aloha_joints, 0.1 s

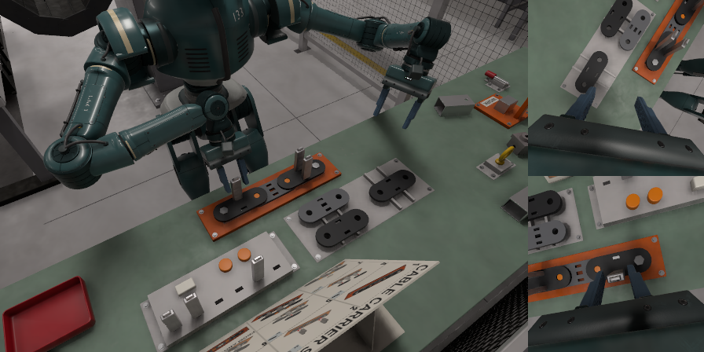R joints 76 38 -87 133 -126 95 92, 378 -105 94, 40 1 -92, 0 -100 -1, 40. L joints 51 59 -29 100 -90 101 -38, 467 315 188, 13 -36 -92, -94 -34 0, 70. Torso joints 408. Base. Camera 861 -312 746, -55 33 -77, 52 85 -1
[0.897, 1.030, -0.501, 1.738, -1.576, 1.770, -0.667, 0.64, 1.320, 0.672, -1.515, 2.328, -2.195, 1.650, 1.614, 0.37, 0.408, 0.000, 0.000, 0.000]

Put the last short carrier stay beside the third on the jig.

[0.897, 1.030, -0.501, 1.738, -1.576, 1.770, -0.667, 0.64, 1.374, 0.678, -1.448, 2.348, -2.097, 1.695, 1.606, 0.37, 0.408, 0.000, 0.000, 0.000]
